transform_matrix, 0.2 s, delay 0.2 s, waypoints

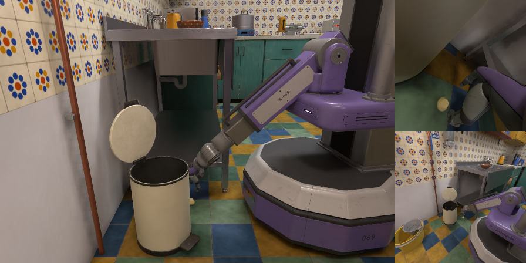R 545 -107 95, -8 -15 -98, 87 -49 0, 37, tips 15 9 122, 15 86 123, 7 36 87, -9 32 79, -18 32 70. Camera 631 865 714, -13 -93 -34, -99 14 -2
matrix: 0.486 0.870 -0.085 0.545 0.856 -0.494 -0.152 -0.107 -0.174 0.002 -0.985 0.095; gripper: 0.037; thumb: 0.015 0.009 0.122; index: 0.015 0.086 0.123; middle: 0.007 0.036 0.087; ring: -0.009 0.032 0.079; little: -0.018 0.032 0.070

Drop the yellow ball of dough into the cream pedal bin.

matrix: 0.487 0.869 -0.085 0.544 0.856 -0.495 -0.152 -0.109 -0.174 0.001 -0.985 0.082; thumb: 0.015 0.009 0.123; ring: -0.009 0.032 0.078; little: -0.018 0.033 0.071
